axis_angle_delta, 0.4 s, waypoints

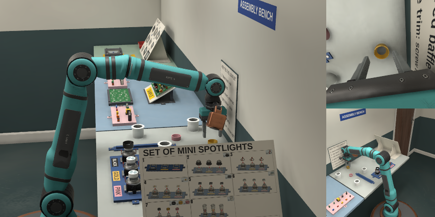R 744 -53 50, 0 0 -100, 100 -7 0, 59. Base. Camera 118 -1952 858, 20 92 -33, 98 -21 -1

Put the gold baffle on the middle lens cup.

position: 0.3 0.1 -3.5; rotation: 0.83 -0.54 -0.14 0.1
base: 0.0 0.0 0.0
